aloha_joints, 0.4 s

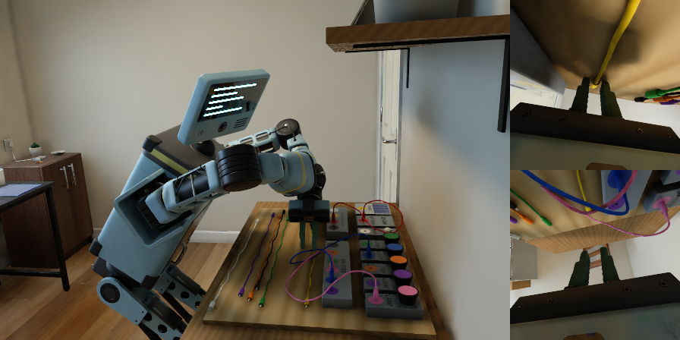R joints 155 27 -121 104 94 -114 -26, 505 -281 157, 1 -75 -67, 100 2 0, 19. L joints 145 17 -129 106 93 -101 -12, 480 242 30, 2 74 -67, -100 2 0, 19. Torso joints 291. Base. Camera 587 -1313 631, -20 95 -25, 98 19 -6
[2.535, 0.305, -2.254, 1.850, 1.620, -1.763, -0.204, 0.17, 2.708, 0.469, -2.109, 1.815, 1.635, -1.985, -0.461, 0.17, 0.291, 0.000, 0.000, 0.000]

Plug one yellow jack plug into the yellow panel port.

[2.531, 0.307, -2.255, 1.850, 1.616, -1.756, -0.202, 0.00, 2.707, 0.468, -2.109, 1.813, 1.635, -1.986, -0.462, 0.17, 0.291, 0.000, 0.000, 0.000]
